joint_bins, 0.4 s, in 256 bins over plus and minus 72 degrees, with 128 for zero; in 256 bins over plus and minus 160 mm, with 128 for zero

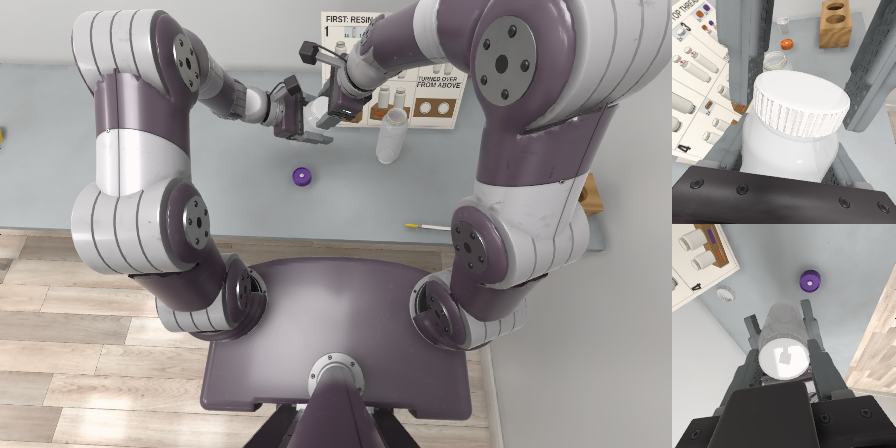R joints -22 19 -1 115 42 27 76, 454 41 285, 28 44 -85, -96 3 -29, 54. L joints 5 15 43 92 -99 -56 -166, 477 44 216, 25 -80 -55, -94 -6 -33, 70. Torso joints 780. Base. Head 2 68. Camera 0 3 771, 37 1 -93, 3 -100 0

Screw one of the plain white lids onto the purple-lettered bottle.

128 130 125 129 128 128 200 121 128 121 138 129 143 130 118 165 128 128 128 128 128 128
